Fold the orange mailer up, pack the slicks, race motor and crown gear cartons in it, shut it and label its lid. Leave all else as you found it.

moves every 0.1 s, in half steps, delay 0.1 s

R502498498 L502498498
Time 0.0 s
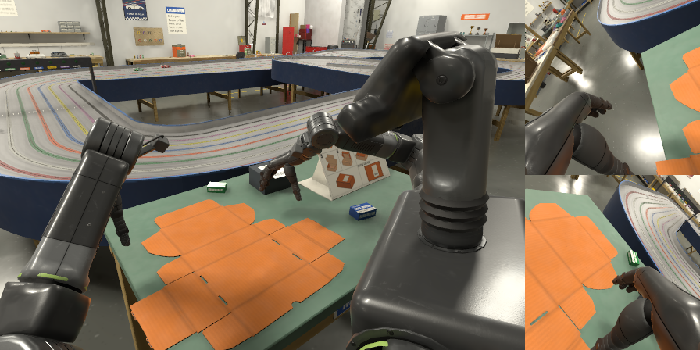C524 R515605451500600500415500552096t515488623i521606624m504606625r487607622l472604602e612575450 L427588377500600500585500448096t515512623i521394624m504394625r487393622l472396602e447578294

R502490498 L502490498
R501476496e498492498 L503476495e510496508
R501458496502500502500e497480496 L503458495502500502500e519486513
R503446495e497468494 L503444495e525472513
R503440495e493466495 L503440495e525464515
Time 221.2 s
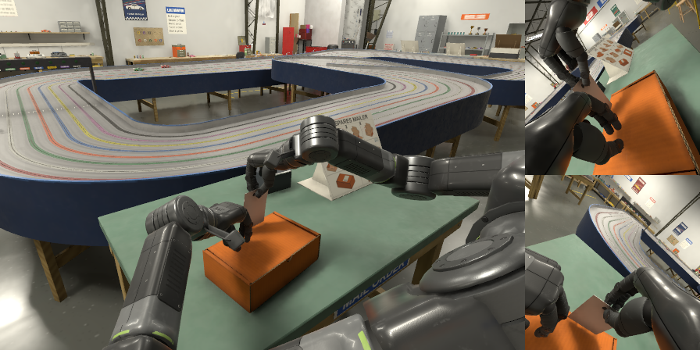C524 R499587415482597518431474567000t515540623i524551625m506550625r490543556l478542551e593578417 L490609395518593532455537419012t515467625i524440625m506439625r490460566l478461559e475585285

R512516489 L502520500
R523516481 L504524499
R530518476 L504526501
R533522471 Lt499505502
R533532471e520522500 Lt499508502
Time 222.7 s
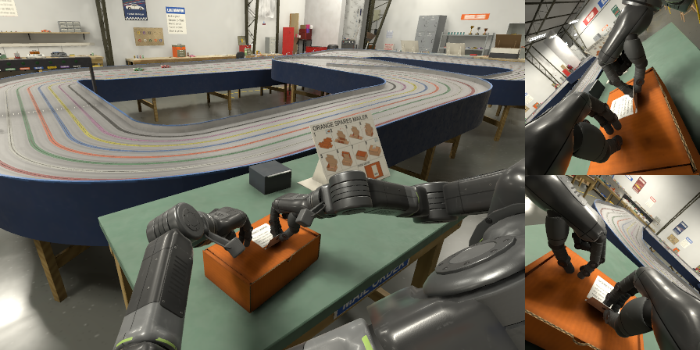C524 R513607402481596518431474567000t515540623i523551625m506550624r490543556l478542551e605593415 L490610395518593533455538419007t515462624i524440625m506439625r490460566l478461559e476586285

Lt499521503
hold
Rt500508497i499495498m500496498 Lt499522503
R502502502498500498500t500502500i500499500m500499500 Lt499523503
R504502499497500496500t500499500i500501500m500501500
R504500499497500494500t500499500i500502500m500502500 Lt499524504
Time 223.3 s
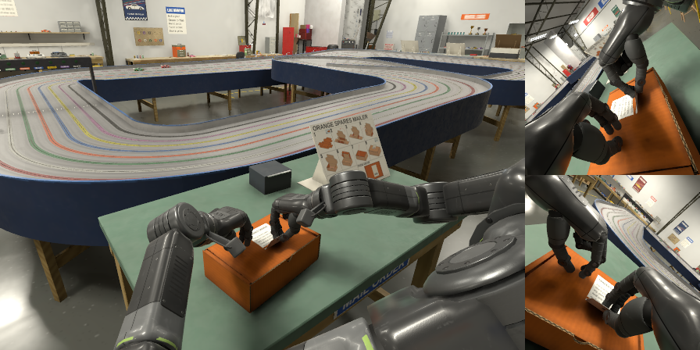C524 R514608401482597517430475567000t515538624i524551625m506551625r490543556l478542551e604593414 L490610395518592534455538419009t515464623i524440625m506439625r490460566l478461559e476586285

R504500499495500495500t500499500i500503500m500502500
R504496499t500498500i500503500m500503500 L504524499498500500500t498525504
R504498497497498496500t499492500i500509500m500511500r500499502l500499501
R504498497497498496500t499484500i500514500m500518500r500496503l500498505 Lt498525503
R504498499495500497500t500476499i500518500m500520500r500498506l500499504 Lt498525503
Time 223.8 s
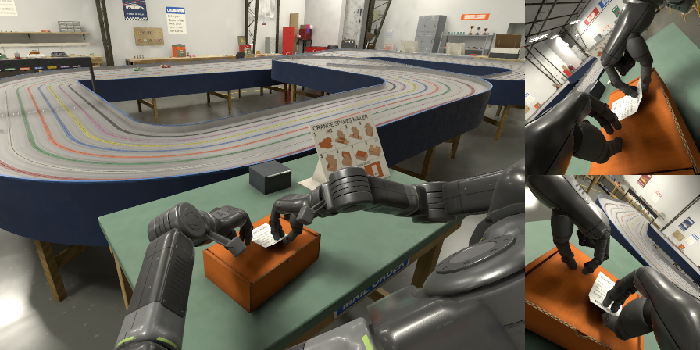C524 R515608400485598515429479567015t515531624i524561625m506562625r490541557l478540552e604593414 L490609395518592534455539419010t515465624i524440625m506439625r490460566l478461559e476586285

R506498497495500497500t500471499i501518501m500518501r500499504l500499503 Lt498526503
R507496495495500497500t499471498i500514500r500500503l501499504 Lt497526502
R506496497497500496500t499494500i500507500m500505500r500500502l501499504 Lt496526502
R504498497497500496500t500507501r500500502l501500504
R502498498495500497500t500512502r500500502l500500502
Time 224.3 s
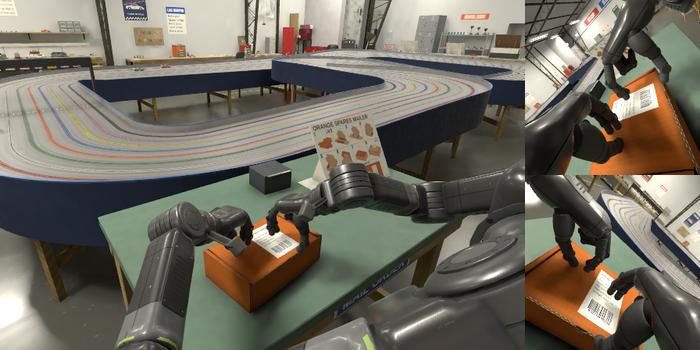C524 R516607399488599512429483568058t515507623i524579625m506579625r490540563l479539559e603592414 L491609395518592534455538419011t516466624i524440625m506439625r490460566l478461559e476586285

R502500498495500497500t500507501r500500502e497494505
R502500502r500500502 Lt496525502
Rt500501500r500500502
hold
Lt496525502
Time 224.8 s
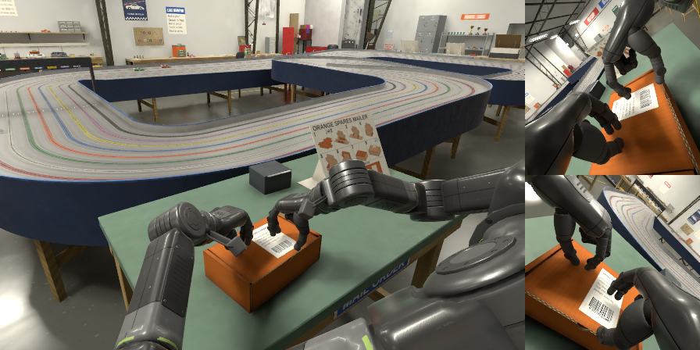C524 R517607399490599510429486568050t515514624i524579625m506579625r490540566l479539560e603592415 L491609395518592534455538419011t516466624i524440625m506439625r490460566l478461559e475586285

hold
Lt496524502
hold
R496502503
hold
R496502503
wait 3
R499496506497488494500
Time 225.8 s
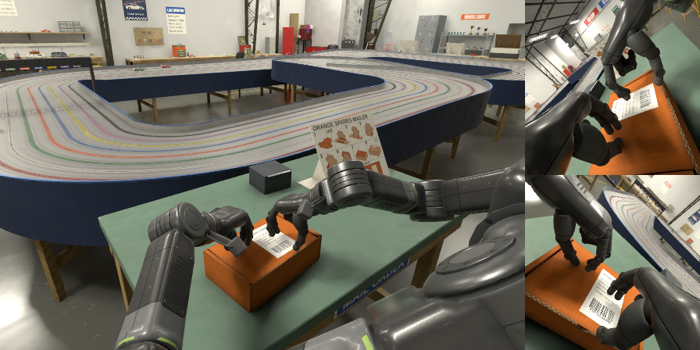C524 R516608399490599510428486568050t515514624i524579625m506579625r490540566l479539560e603592415 L491610395518592534455538419011t515466623i524440625m506439625r490460566l478461559e476586285

R500492512494476489500
R500488518491470487500 L500526498t496524503
R499490516491468487500
R497492515491468487500
R493496516491470487500
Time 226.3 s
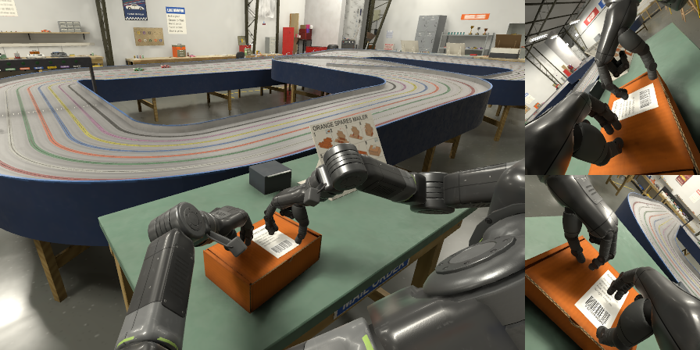C524 R516606401499600502413498549050t515514624i524579625m506579625r490540566l479539560e605587419 L491610395518592534455538419011t515466623i524440625m506439625r490460566l478461559e476586285

R488498521491472487500 Lt495523503
R481504526492476489500
R464510546495484493500
R451518561
R462520546
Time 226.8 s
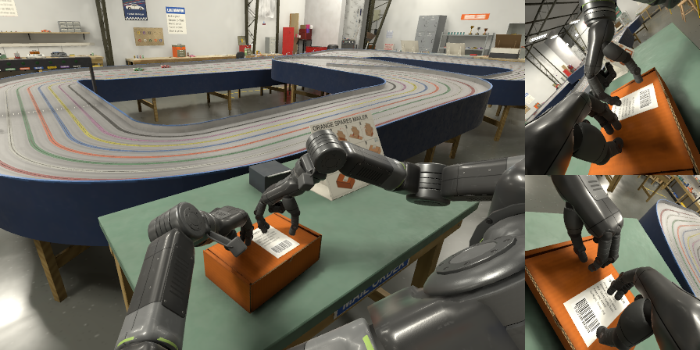C524 R509607410507600498406508533050t515514624i524579625m506579625r490540566l479539560e602582420 L491609395518592534455538419011t515465624i524440625m506439625r490460566l478461559e475586285

R485520517
R500518502
R506516497
R514514487
R526514475
